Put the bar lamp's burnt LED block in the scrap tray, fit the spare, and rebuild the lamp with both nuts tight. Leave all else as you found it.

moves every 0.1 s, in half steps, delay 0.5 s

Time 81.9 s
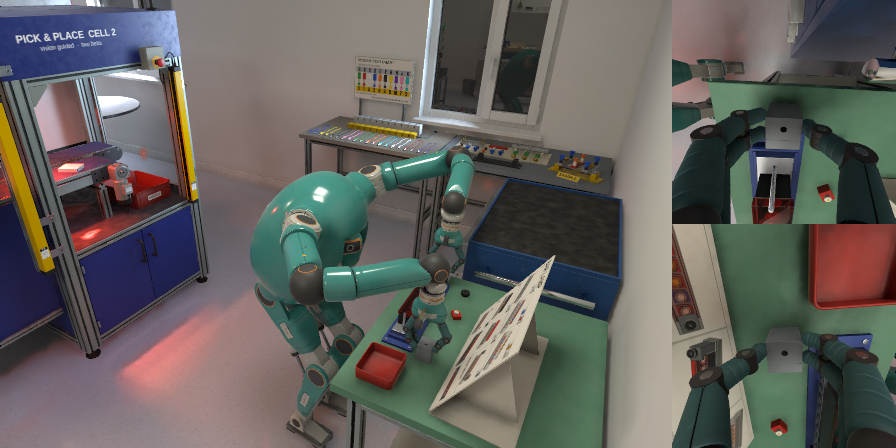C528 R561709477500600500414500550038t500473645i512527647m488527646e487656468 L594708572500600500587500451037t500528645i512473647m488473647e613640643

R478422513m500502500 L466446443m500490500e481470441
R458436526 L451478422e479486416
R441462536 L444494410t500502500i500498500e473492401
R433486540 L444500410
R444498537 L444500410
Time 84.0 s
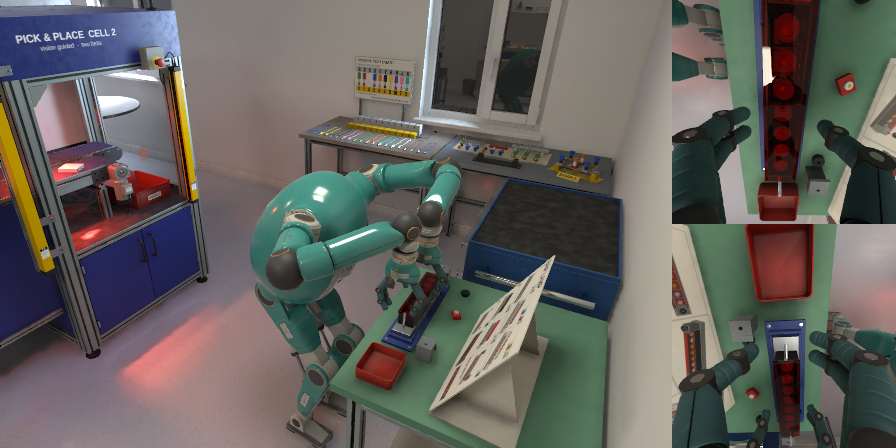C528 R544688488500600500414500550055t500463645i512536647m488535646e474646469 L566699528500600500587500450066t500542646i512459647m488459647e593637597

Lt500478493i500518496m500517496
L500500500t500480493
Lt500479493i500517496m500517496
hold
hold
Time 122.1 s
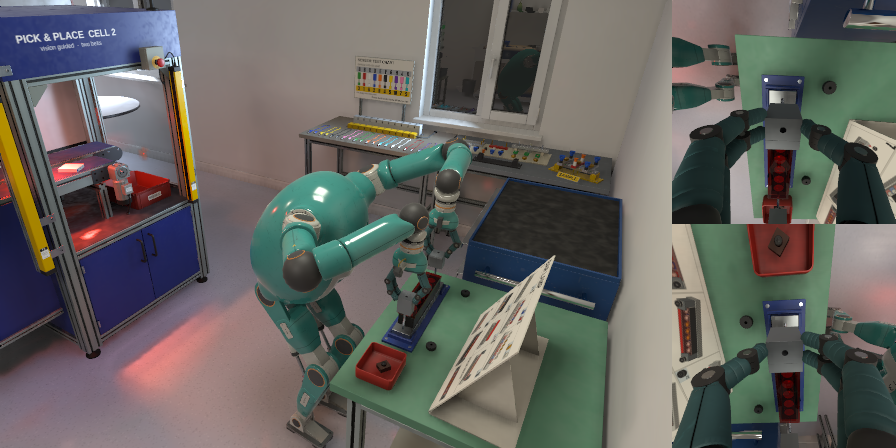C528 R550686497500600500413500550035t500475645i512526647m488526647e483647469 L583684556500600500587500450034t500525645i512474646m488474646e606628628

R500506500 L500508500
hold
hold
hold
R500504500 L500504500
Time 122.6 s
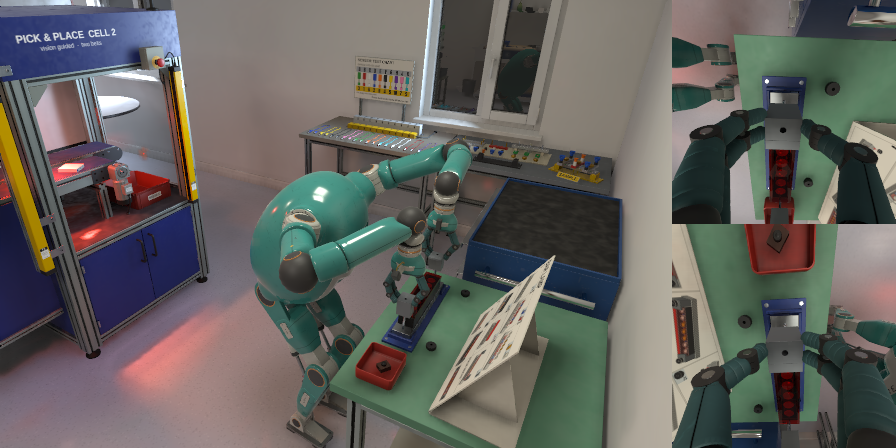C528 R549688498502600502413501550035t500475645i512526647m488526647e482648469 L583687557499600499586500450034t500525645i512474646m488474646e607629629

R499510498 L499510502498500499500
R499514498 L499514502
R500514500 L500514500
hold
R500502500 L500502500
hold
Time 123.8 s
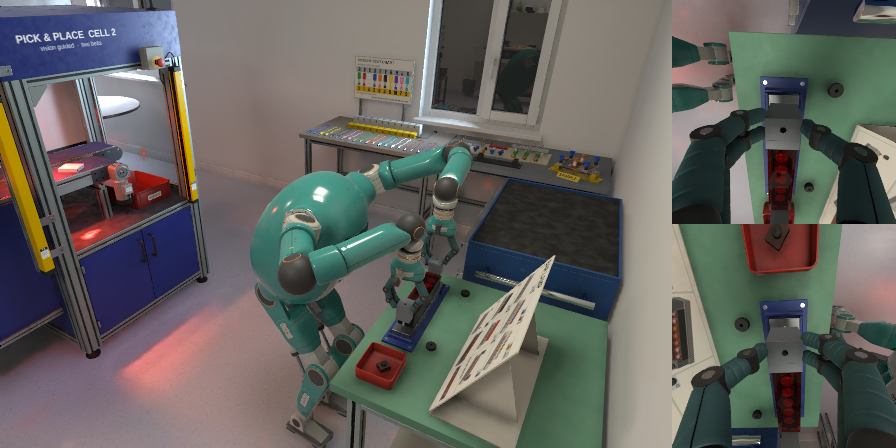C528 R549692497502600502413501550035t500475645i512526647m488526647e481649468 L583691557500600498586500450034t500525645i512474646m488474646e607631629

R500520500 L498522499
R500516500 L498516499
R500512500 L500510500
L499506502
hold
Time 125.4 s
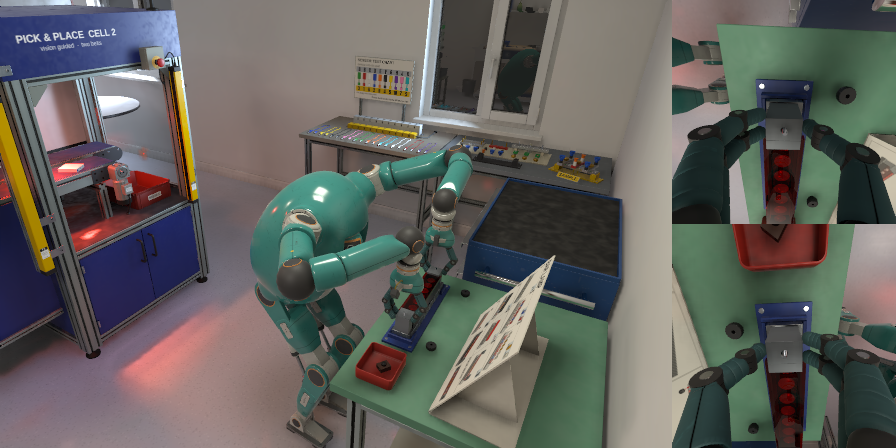C528 R549700497501600502412500547040t500472645i512529646m488529646e480652468 L582699557499600498588500452040t500529645i512472646m488472646e608634628

R543500479496394499500 L573536474501434498500
R543498479496394499500 L548562484501452498500
R543502479496394499500 L522568494501472498500
R541506480496396499500 L505552497500488500500e503516495
R531534484498408499500 L498528499
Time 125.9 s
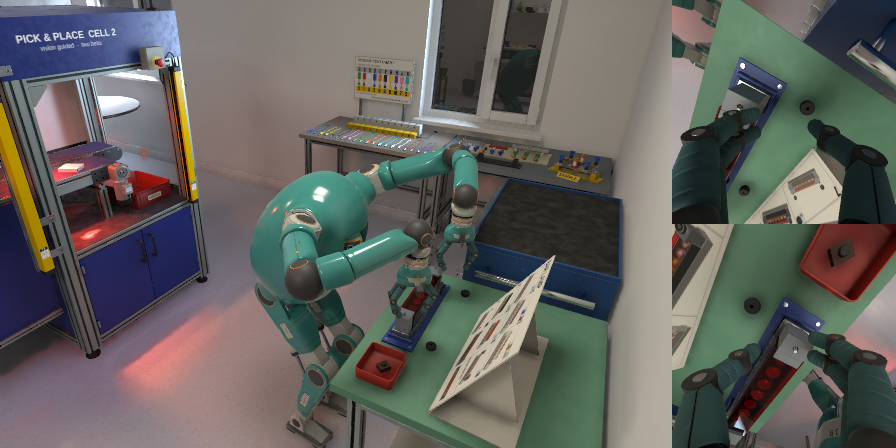C528 R556695494501600501403501474052t500465645i512534646m488534646e487653468 L600695551499600500600501509052t500535645i512466646m488466646e607633625

R522562489498426499500
R512564495498452499500 L500500500
R504552499498472499500
R500530500
R498510499500498500500
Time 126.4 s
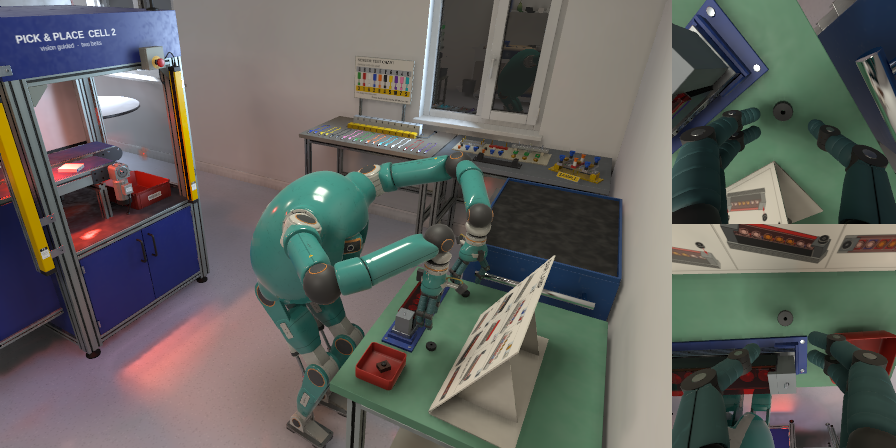C528 R567698489500600501464501407053t500465645i512534646m488534646e496658469 L607708548499600500594500534052t500536645i512466646m488466646e608639622

hold
R500500500
R500502500t500504500i500496500m500496500 L500504500t500496500i500504500m500504500
R499518502t500512500i500488500m500488500 L502518501t500488500i500511500m500512500
R499534502t500512500 L501536502i500511500
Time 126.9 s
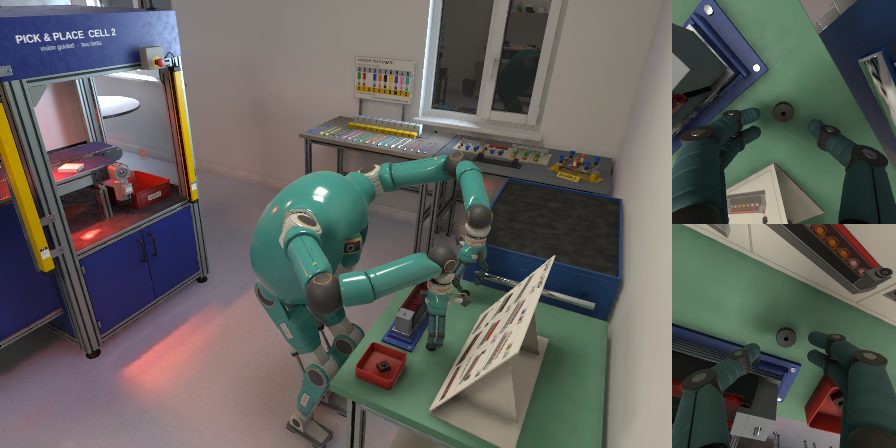C528 R568710488500600500489500401053t500465645i512534646m488534646e497663469 L607708548500600500594500533052t500536645i512466646m488466646e609639622

R499538502t500512500i500488500m500488500 L501540502t500488500i500511500m500511500
R500532500t500502500i500499500m500499500 L502532501
R500518500t500506498i500495499m500495499 L500518500t500495498i500503499m500504499
R500508500t500504500i500497500m500497500 L500508500t500498500i500502500m500502500
R500502500i500496500m500496500 Lt500501501i500499501m500504501
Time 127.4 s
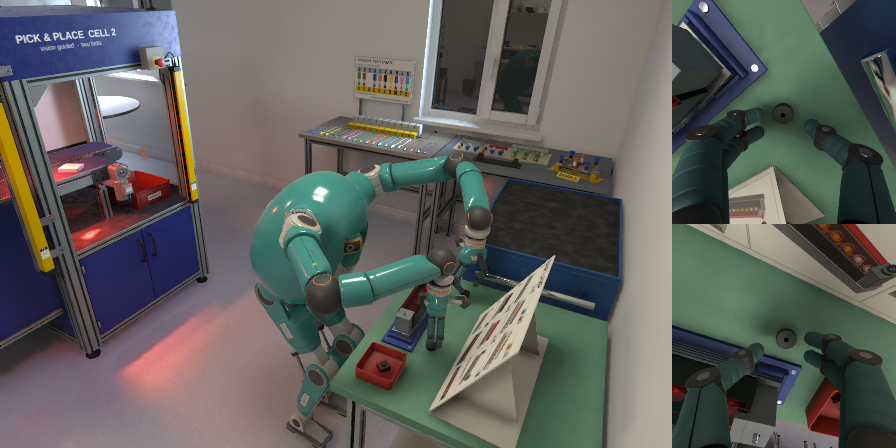C528 R568713488500600500488500401035t500474646i512526646m488525646e496664469 L607712549500600500594500533035t500526645i512474646m488475646e609641622

Rt500498501i500501501m500499501 Lt500495499i500503500m500503500
Rt500507497i500495498m500495498 L500502500t500487495i500509497m500509497
Rt500515494i500489496m500489496 Lt500486494i500510496m500509496
Rt500520491i500484494m500485494 Lm500509496
Lt500486495i500511497m500511496
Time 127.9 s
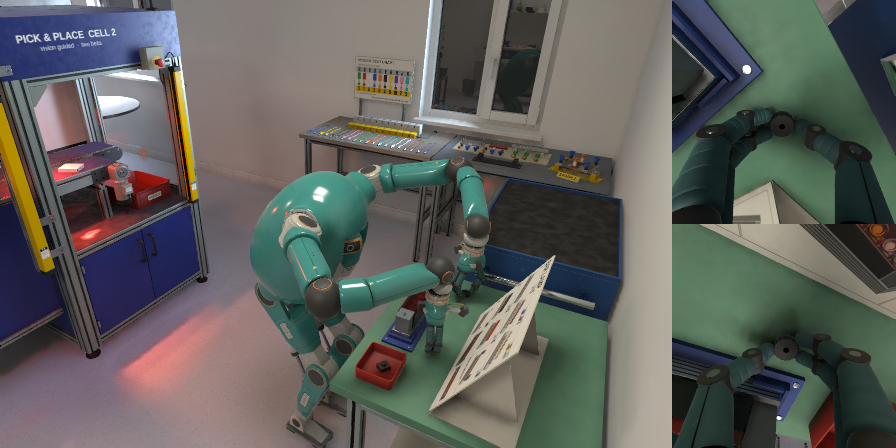C528 R568718488500600500488500401022t500481645i512520647m488519646e496666469 L607717549500600500594500533023t500520645i512480646m488481647e610643622

Rt500519491i500484494m500484494
Rt500518492 Lt500486495i500512497
R500496500500498500500 L500496500t500485494i500512496m500512496
R500480500500494500500e500486500 L500480500500498500500
R500458500500490500500e502476501 L500460500500496500500i500513496m500513496
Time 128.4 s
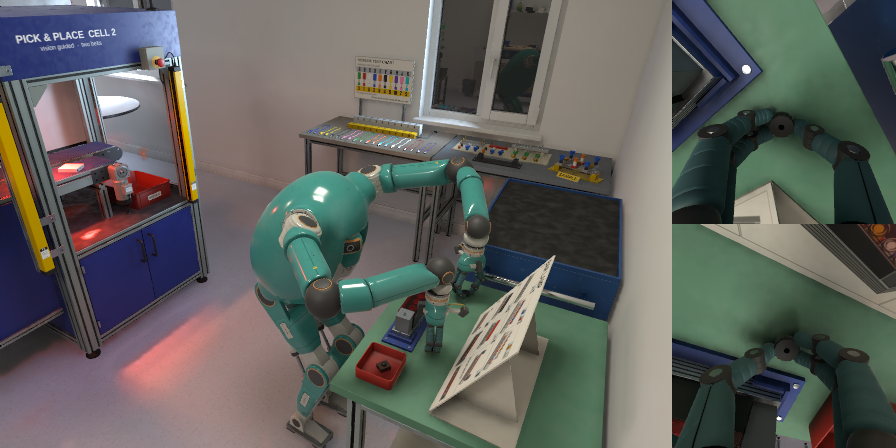C528 R568718488500600500488500401018t500483644i512518646m488518646e496666469 L607717549500600500594500533018t500518644i512481646m488483646e610643622

R500434500500484500500e503468503 L502436501498494499500t500484493m500513495
R499416502500476500500e507468504 L500416500500494500500i500513495
R495408503500466500500e505462505 L491408502500490500500t500483493i500514495m500514495
R488418505499452502500e501460504 L479418507502484501500t500482493
R478442513498432499500e485458500 L451438512498472499500t500481491i500515494m500515494
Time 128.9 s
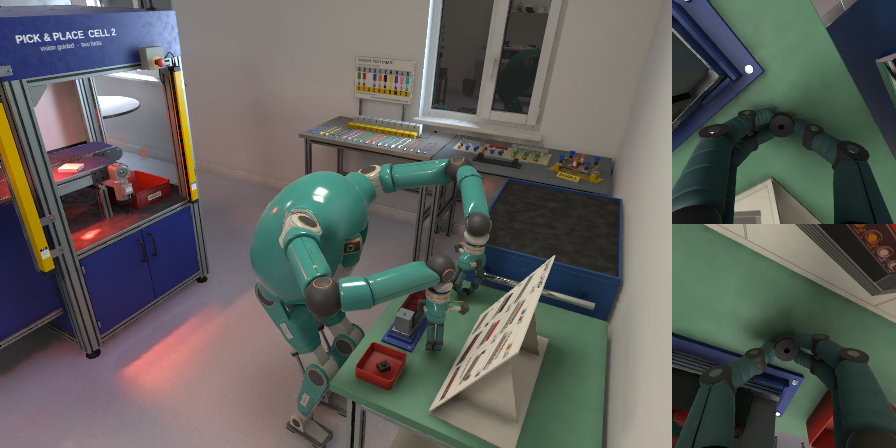C528 R568713488500600500492500400018t500483644i512518646m488518646e496664469 L607713549500600500594500535018t500517644i512481646m488483646e609641622

R464482519498414501500e474484495 L425480525500460500500
R459490520498404499500 L412488528500456500500t500481492
R457502520500404500500 L416502527502458501500
R459502520499404502500 L437510520499464502500
R461500521499404502500 L461514512499472502500
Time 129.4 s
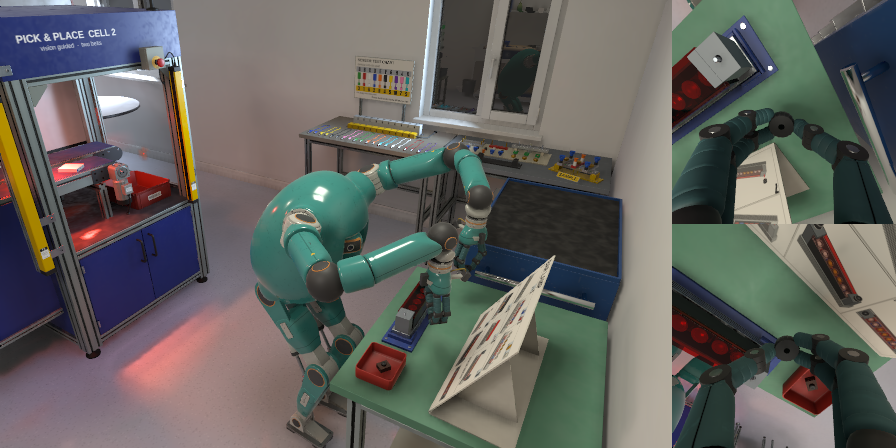C528 R565693490500600500532500405018t500483644i512518646m488518646e496654470 L602692551500600500588500548018t500517644i512481646m488483646e606630625

R463502521499404502500 L481510507
R466504518500410500500e471494498
R477508510500428500500e478496498
R490512506500448500500
R497510503499472502500
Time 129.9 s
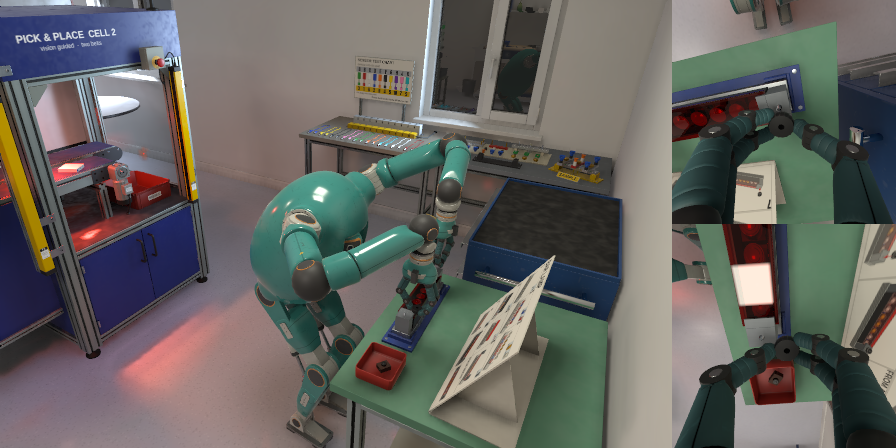C528 R554692495500600500594500466018t500483644i512518646m488518646e488654468 L583692557500600500566500575018t500517644i512482646m488483646e603623628

L501502498500498500500
hold
L500500500500500500500
hold
R502506499 L500506500
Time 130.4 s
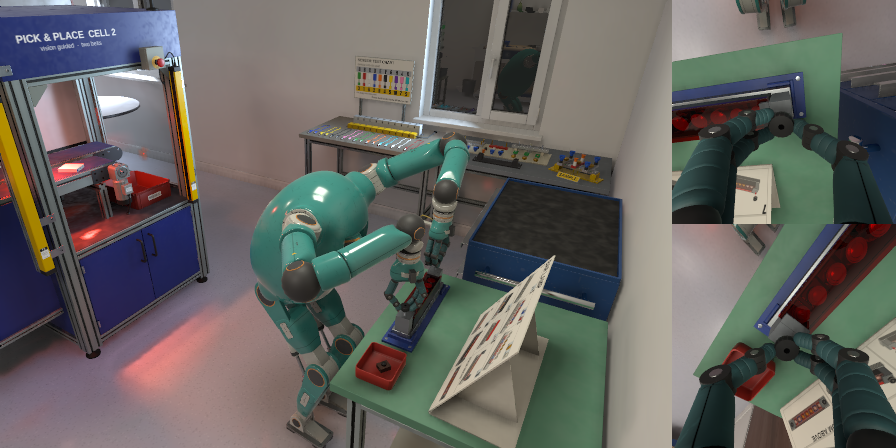C528 R549694498500600500597500524018t500483644i512518646m488518646e483654468 L582693557500600500565500576018t500517644i512482646m488483646e603623628

R502512499 L500510500
R500512500 L500512500
R500508500 L500508500
R500506500 L500506500
R500506500 L499506502
hold
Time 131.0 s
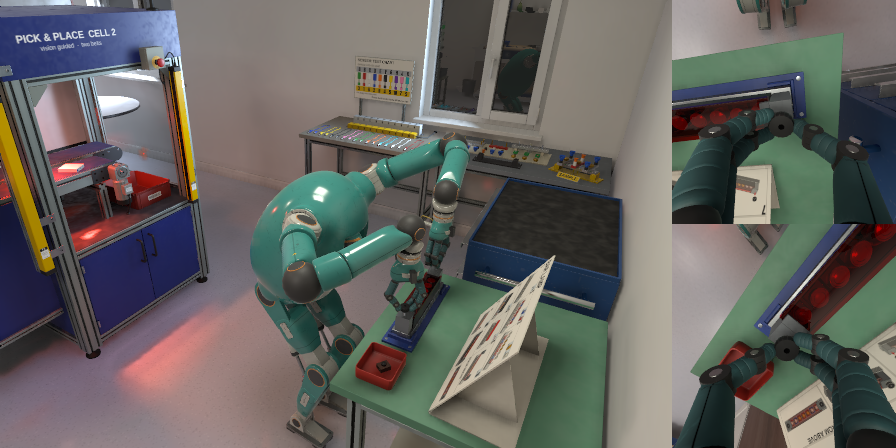C528 R549695498500600500597500524018t500483644i512518646m488518646e484654468 L582694557500600500564500576018t500517644i512482646m488483646e603624628

hold
R500504500500520500500 L500502500500520500500
R500504500502542501500 L501502498502544501500
R500504500502572501500 L502502499502572501500e505512497
R499504502502596501500 L502502499501594498500
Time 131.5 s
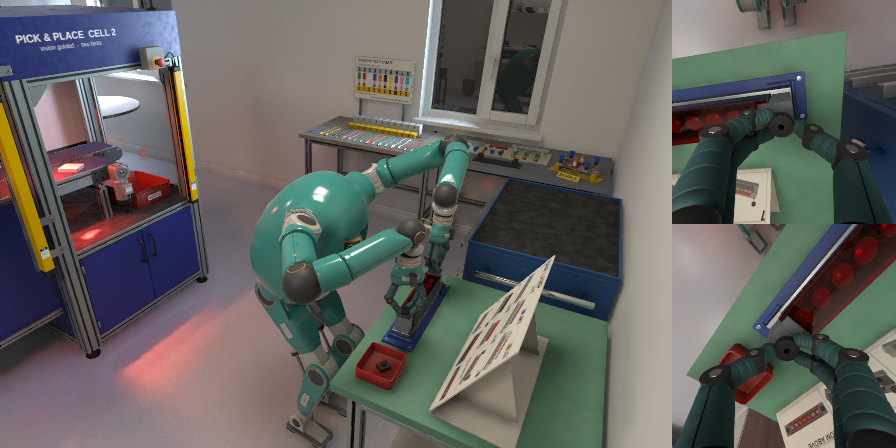C528 R549697498500600500597500524018t500483644i512518646m488518646e483655468 L583695557500600500565500576018t500517645i512482646m488483646e604624627

R501504502500606500500e498490501 L501502498501604498500
R502504501500610500500 L501502498500608500500
R502504501502610501500 L501502498500608500500
R502504501502610501500 L502504499501608498500
R502504499502610501500 L501504498501608498500
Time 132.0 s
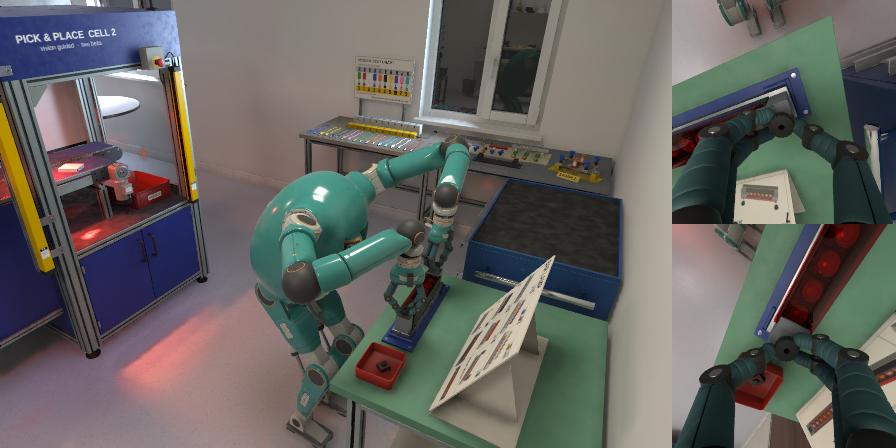C528 R549697498500600500599500485017t500483644i512518646m488518646e483655468 L583696556500600500589500545018t500517645i512482646m488483646e605627627

R502504499502610501500e499492502 L502502501501608498500
R502504499502608501500 L502502501502608501500
R501502498502608501500 L502502501502608499500e505518495
R501504496502610501500 L502502501501608498500
R501504496502610501500 L502502501500608500500
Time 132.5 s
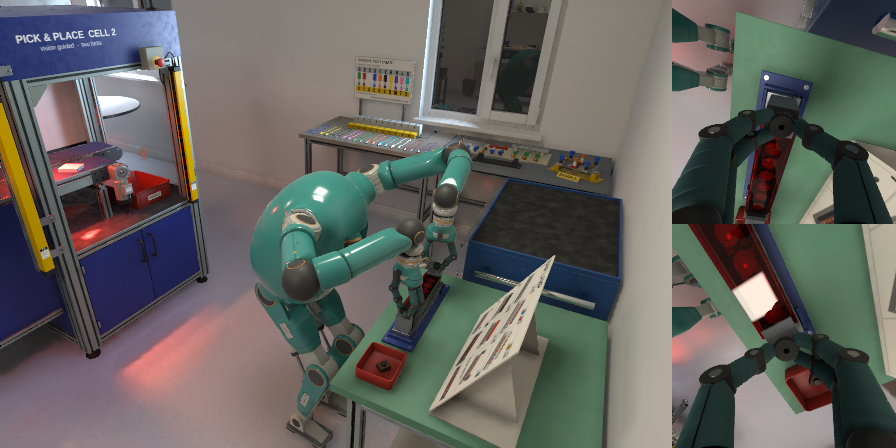C528 R550697499500600500540500408017t500483644i512518646m488517646e483653468 L582696556500600500586500449018t500517645i512482646m488483646e608634626

R501504496501610502500e499490502 L502502501500608500500i500514495
R501504496501610502500 L502502501501608498500
R501504496500610500500 L502502501501608498500
R499504496500610500500 L502502501500608500500e504516499
R499502496502610501500 L502502501500606500500
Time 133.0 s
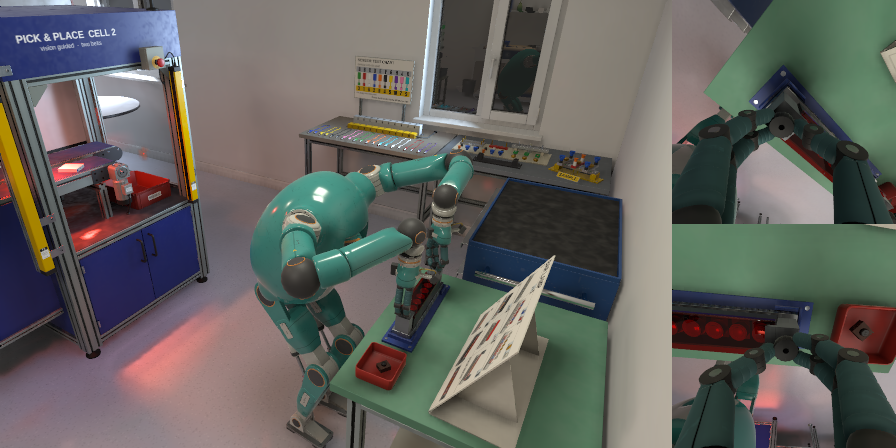C528 R550697499501600500445501417017t500483645i512517645m488517645e483651468 L582696556500600500503500400018t500517645i512482646m488483646e610639625

R499504496502608501500 L504502501500606500500
R499504496502608501500 L502502501500608500500
R499502496502608501500t500520491i500486495m500486495e495488503 L502502501501608498500
R497504497502610501500 L502502501501608498500
R497504497500610500500 L502502499500608500500e502514499
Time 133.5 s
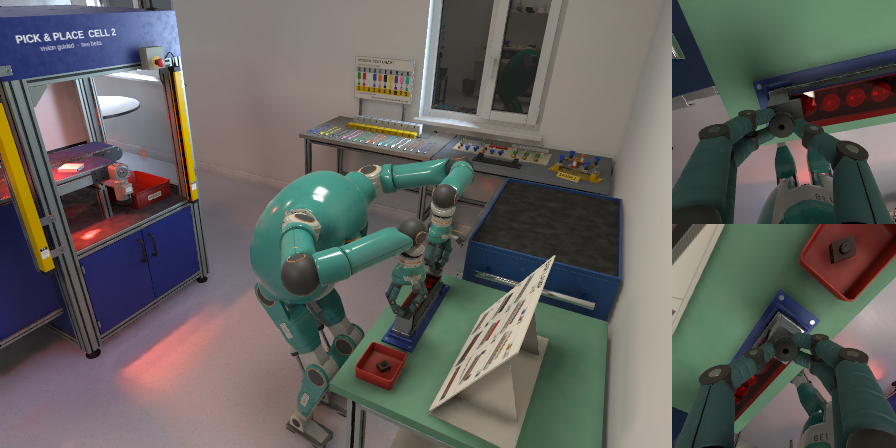C528 R550697498500600500400500503017t500483645i512517645m488517645e483649469 L582696556500600500417500444018t500517645i512482646m488483646e611644625

R497504497502608501500 L502502499500608500500
R497504497502608501500 L502502499500608500500
R497504497502608501500 L502502499500608500500
R498502499501608502500 L502502499500608500500
R498502499501608502500 L502502499501608498500e502508501
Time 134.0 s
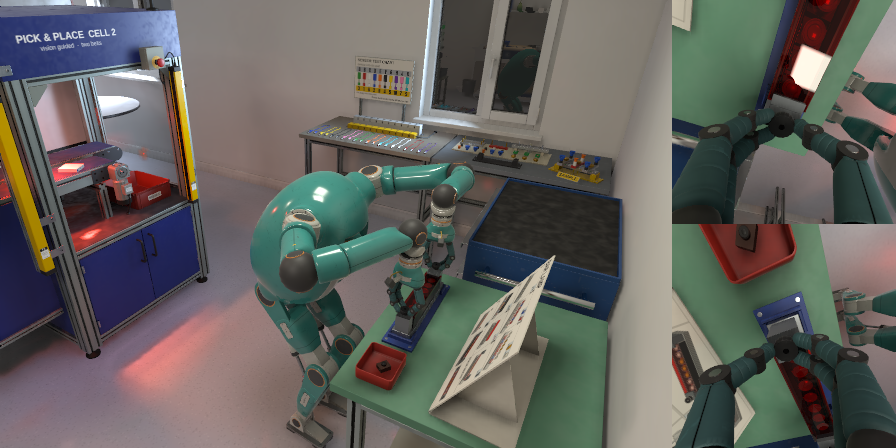C528 R550697498500600500449500586017t500483644i512517645m488517646e482647469 L582696557500600500408500540018t500517645i512482646m488483646e612649624

R498504499500600500500 L502502499501600498500
R498502499500564500500e496494501 L501502498500564500500
R498502499500524500500
L500502500500504500500
hold
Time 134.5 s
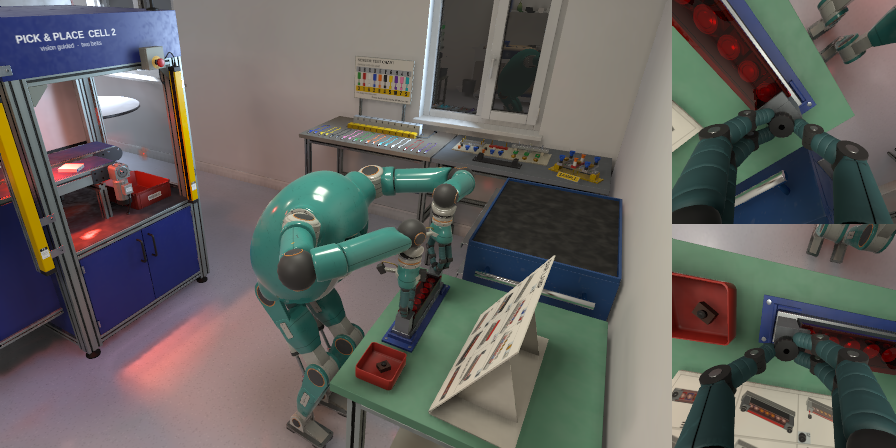C528 R550697498500600500545500589017t500483644i512518646m488517646e481646469 L582696557500600500484500599018t500517645i512482646m488483646e613652624

hold
R501502498500492500500t500514494i500489496m500489496 L500500500500494500500t500485494i500510497m500512496
R501500498500484500500t500505498i500496499m500496499 L500500500500484500500t500495498i500504499m500504499
R501500498500466500500t500499500i500501500m500501500 L500500500500466500500t500501500i500499500m500499500
R501502498500444500500t500498500i500502500m500502500 L500500500500444500500t500502500i500498500m500498500
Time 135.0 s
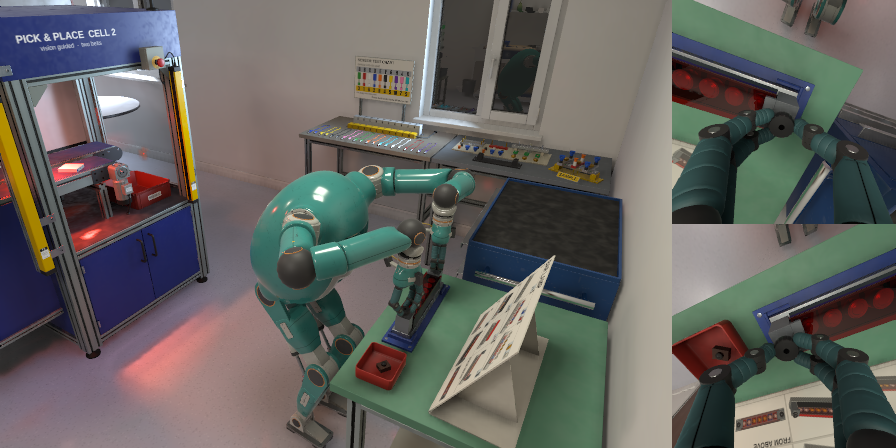C528 R549697498500600500576500565017t500483644i512518646m488517646e481645469 L583696557500600500523500597018t500517645i512482646m488483646e613653624

R502502499498418499500t500497500i500502500m500502500 L498500499500418500500t500503500i500497500m500497500
R502500499498398499500t500498500e504500501 L499500498499398502500
R502500501498388501500m500501500 L499500498499388502500e498484501
R502500501498386499500 L498500499500386500500i500501500
R502500501498386499500i500499500 L499498498500386500500
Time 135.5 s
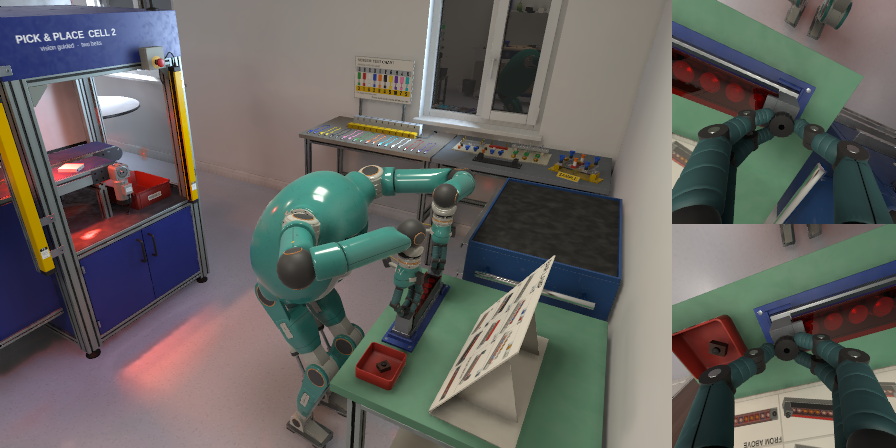C528 R550697498500600500563500578021t500482645i512520646m488519646e481646469 L583696557500600500505500600021t500519645i512480646m488481646e613652624

R500500500498386499500 L499502498500386500500e497480503
R502500501498386499500 L501500498498386499500
R501500502499386502500 L499500498498386499500
R501500502500386500500e504500501 L501500498499386502500
R499500502498386499500 L501500498499386502500e497480505
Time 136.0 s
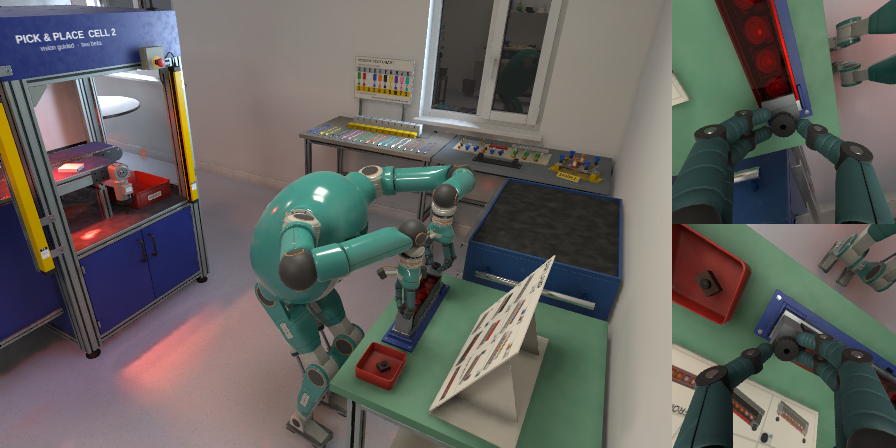C528 R550697498500600500471500596025t500479645i512522646m488521646e482647469 L582696557500600500421500561026t500521645i512478646m488479646e612649624

R499500502498384499500t500498500i500501500 L501500498500386500500t500501500i500499500
R501500504498384499500 L501498498500386500500m500499500
R499504502500386500500m500501500 L502504499499384502500
R499498502500388500500 L502498499500386500500t500501500e493474504
R498500501498386499500t500499500 L502500501500386500500m500499500
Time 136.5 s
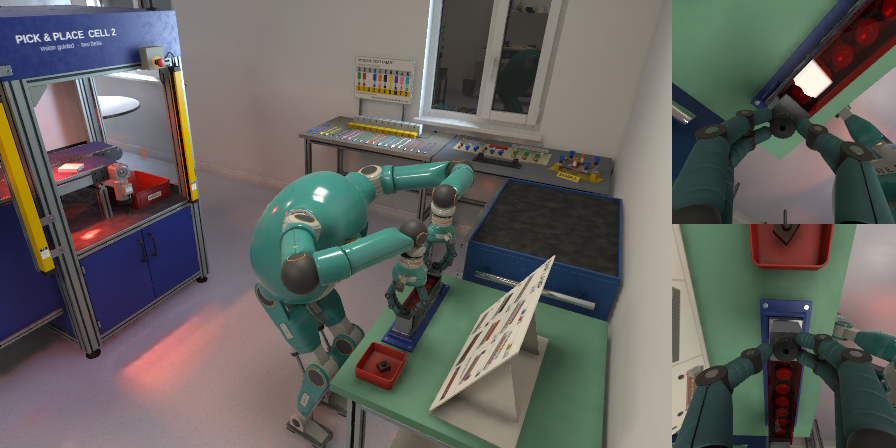C528 R550697498500600500402500522025t500479645i512521646m488521646e482648469 L582696556500600500408500460025t500522645i512479646m488479646e611644625

R498500501498384499500t500499501 L502500501500386500500i500499500
R498500501498386499500 L502500501500386500500
R498500499498386499500i500501500e500504500 L502500501500386500500
R498500499498386499500 L502500501500386500500e491474504
R498500499500386500500 L501498502500386500500
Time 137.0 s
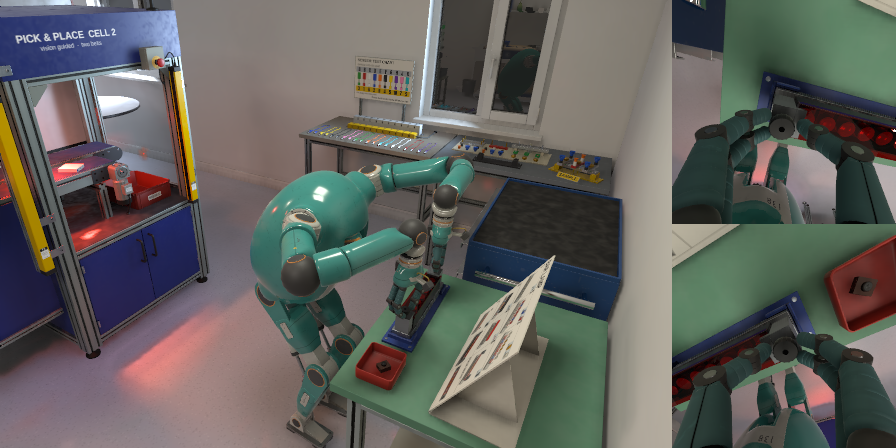C528 R550697499500600500434500425027t500477645i512522646m488522646e483651468 L582696556500600500491500400028t500523645i512478646m488478646e609638625

R498500499499384502500 L501498502498384499500
R498502499498386501500 L499502502498386499500
R499500498498386499500e498504499 L499500502500386500500e487474501
R499500498498386499500 L499500502499386502500
R499500498500386500500 L499498502499388502500
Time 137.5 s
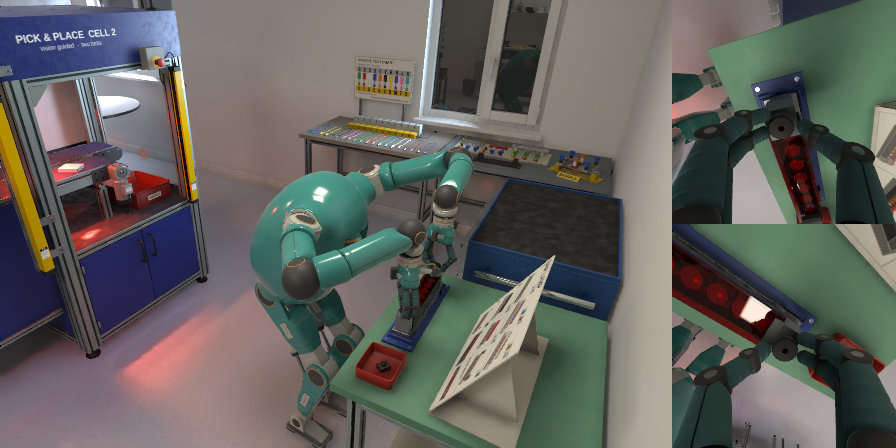C528 R550697499500600500533500406029t500476646i512523646m488522646e483652468 L583696556500600500582500443029t500523645i512477646m488478646e607632626

R501500498500394500500 L499500502500394500500
R501500498500434500500 L500500500500432500500e489480501
R500500500498476499500
L499500502500496500500
R500500500500500500500
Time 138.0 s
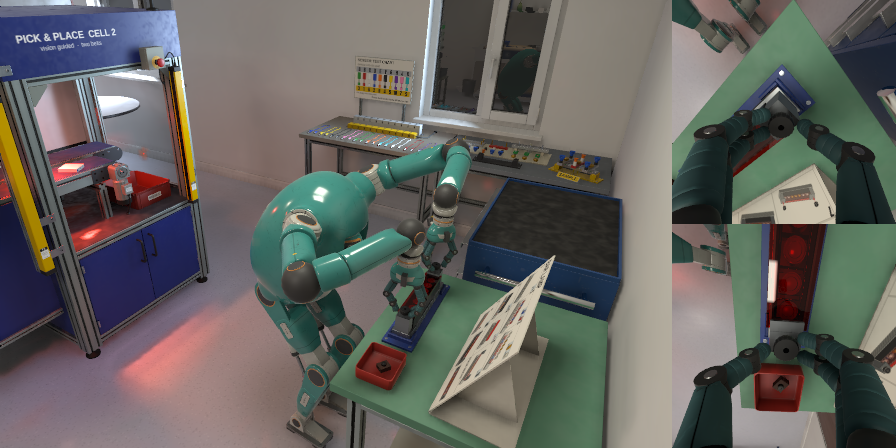C528 R549697498500600500599500483029t500476646i512523646m488522646e483655468 L583696556500600500590500545029t500523645i512477646m488478646e605626627

R500500500
Rt500504500i500497500m500497500 L501500498500502500500t500497500i500503500m500504500
R500498500500506500500t500505500i500496500m500496500 L501498498500506500500t500496500i500504500
R500498500500514500500t500505500i500496500m500496500 L500496500500514500500m500504500
R500498500500532500500t500504500i500496500m500496500e498492499 L500496500500534500500t500496500i500504500m500505500
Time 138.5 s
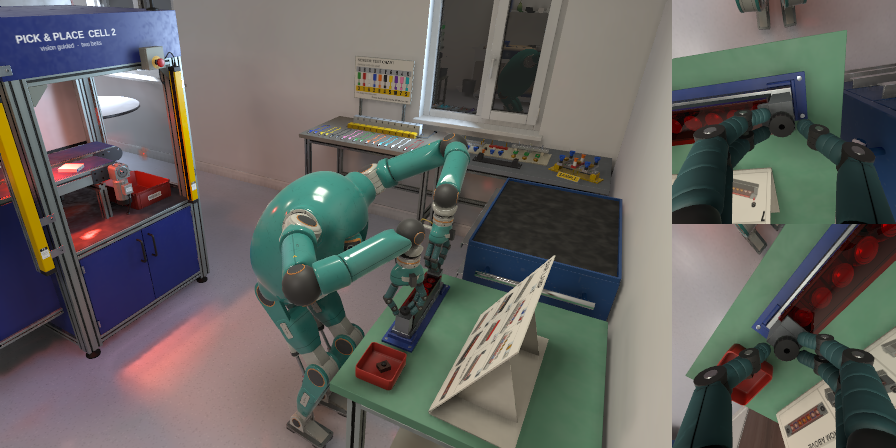C528 R549697498500600500597500524029t500476646i512523646m488522646e483656467 L583696557500600500564500577029t500523645i512477646m488478646e603624627

R499500502500554500500t500501500i500499500m500499500 L502498501500554500500t500498499i500502499m500502499
R499500502502582501500t500509497i500494498m500494498 L502500501500580500500t500490496i500509497m500508497
R499500502502602501500t500517493i500488496m500488496 L501500498500602500500t500483492i500515494m500514494
R502500501502612501500t500521490i500484494m500484494e497488503 L501500498500612500500t500481492i500517494m500516494
R502500501500616500500t500517492i500486495m500487495 L500500500501614498500i500517494
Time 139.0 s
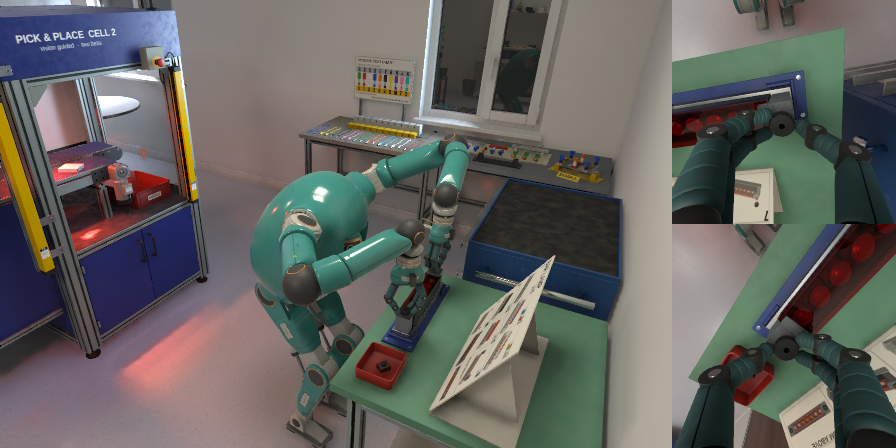C528 R549696498500600500599500516022t500481646i512520647m488520646e483655468 L583695556500600500570500571023t500520645i512479647m488481647e604624627

R502498501500614500500t500514493i500489496m500490496 L500498500501614498500
R502498501500614500500t500516493i500488496m500488496 L500500500502614499500
R502500499502614499500t500519491i500486495m500487495 L502500501501614498500e507518498
R502498499501614498500t500520491m500486495 L502498501500614500500
R502498499500616500500e499490502 L502500501500614500500
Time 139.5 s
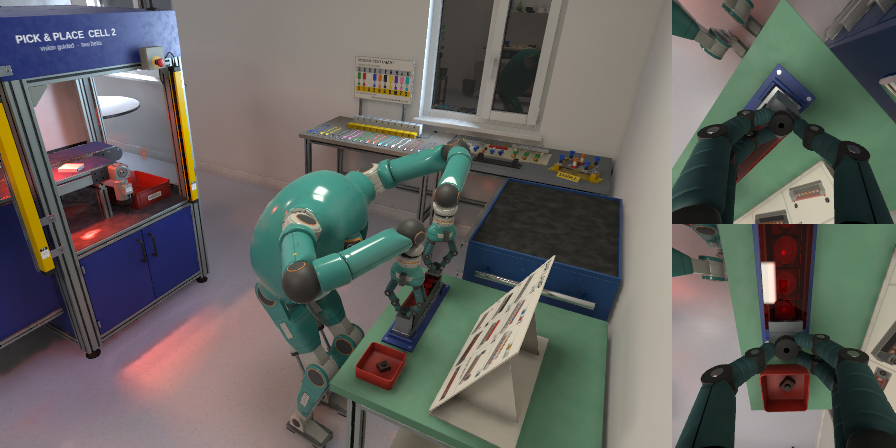C528 R549697499500600500577500436018t500483645i512518646m488517646e483653468 L583695556500600500600500493018t500517644i512480646m488483646e607631627

R502498499502614501500m500487495 L504500501501614498500
R501498496502614501500 L501500502501614498500
R501500496502614501500 L504500501501614498500
R501500496502614501500e498488501 L504500501501614498500e502514499
R501498496502614501500 L504500501501612498500
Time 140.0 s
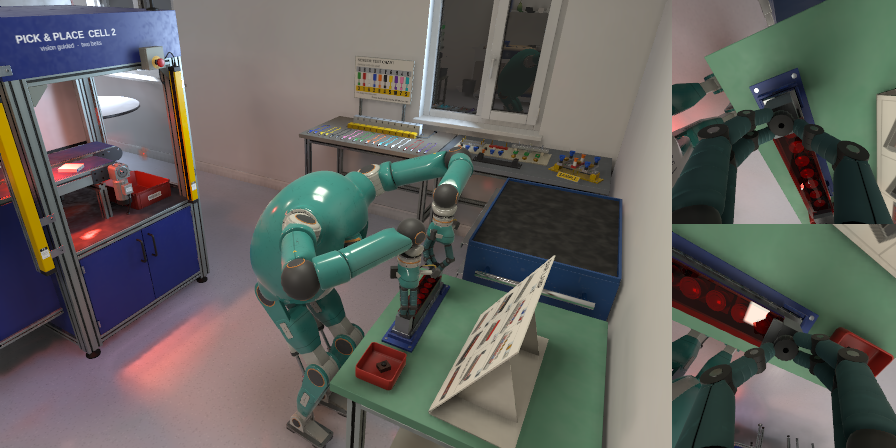C528 R550697499500600500481500402018t500483645i512518646m488517646e483651468 L582695555499600500542500409018t500517644i512481646m488483646e609637626

R499498496500614500500 L504500501500612500500
R499500496500616500500 L504500501500614500500
R499500496502616501500 L502500499500616500500
R497498495502614501500e495488503 L502500499501614498500e502512499
R497498495502614501500 L502500499498614499500
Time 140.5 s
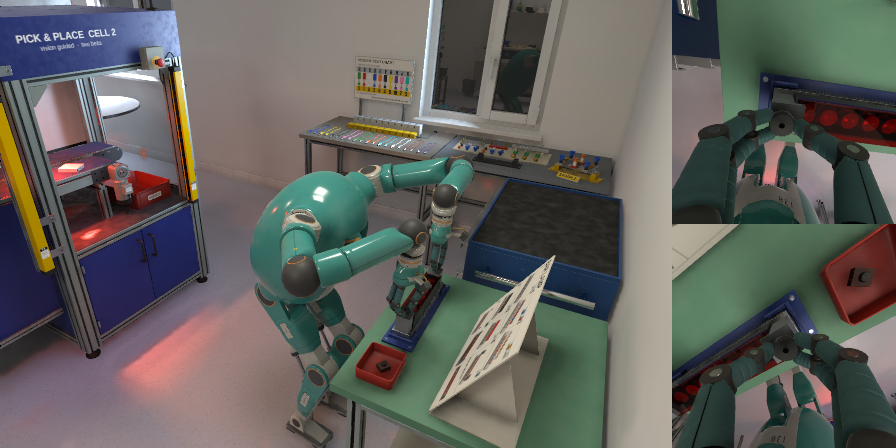C528 R551697499500600500405500468018t500483645i512518646m488517646e483649469 L582695556500600500441500419018t500518644i512481646m488484646e610642625

R497500497500614500500 L502498499498614499500
R499498498500616500500 L502498499501614498500
R497498497502614501500 L502500499501614498500
R497498497502614501500e493488502 L502500499500616500500m500512495
R498498499500614500500 L502498499500614500500
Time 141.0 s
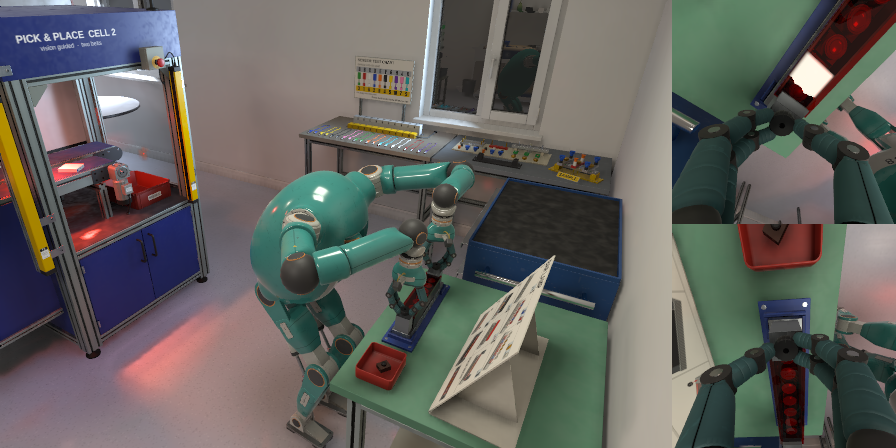C528 R550697498500600500426500568018t500483645i512518646m488517646e482648469 L582695557500600500401500512018t500518644i512481646m488484646e612647625

R498498499500614500500 L502498499500614500500e501506498
R498498501502606499500 L501500498500606500500
R498498499501566498500i500485494m500486495 L500500500500566500500
R500498500500524500500t500517493i500487495m500488496 L500498500500524500500
Rt500513495i500490497m500491497
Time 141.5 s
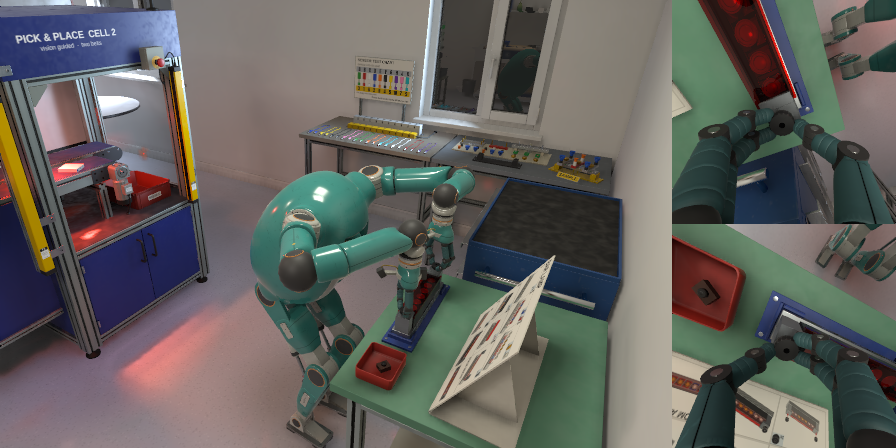C528 R550697497500600500524500597018t500483645i512518646m488518646e481646469 L583695557500600500462500593018t500518644i512481646m488484646e613652624

Rt500515493i500488495m500489496
Rt500510496i500492497m500493498 Lt500486495i500513496m500509497
R500500500500494500500t500503499i500497499m500497499 L498500499500494500500t500495498i500504499m500503499
R500500500500486500500t500499500i500501500m500501500 L498500499500486500500t500501500i500499500m500499500
R500500500500468500500t500498500i500502500m500502500 L498500499500468500500t500502500i500498500m500498500
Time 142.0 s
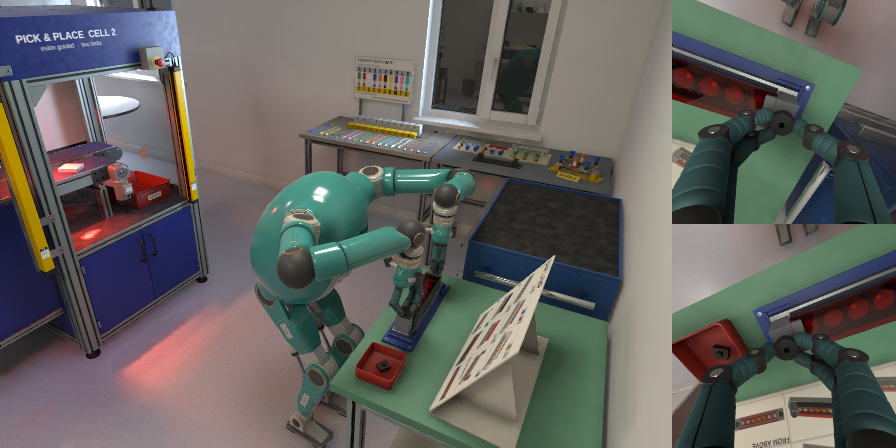C528 R549697498500600500576500565018t500483645i512518646m488518646e481645469 L583695557500600500523500597018t500517644i512481646m488484646e613653624

R501500498500446500500t500497500i500503500m500503500 L498500499500446500500t500502500i500497500m500498500
R501500498498418499500m500503500 L498500499500418500500
R502500501498398499500e504498501 L498500499500398500500i500499500
R502500501498388499500m500502500 L498500499498388499500i500501500
R502500501498386499500t500498500m500501500 L498500499498386499500i500501500e498482506
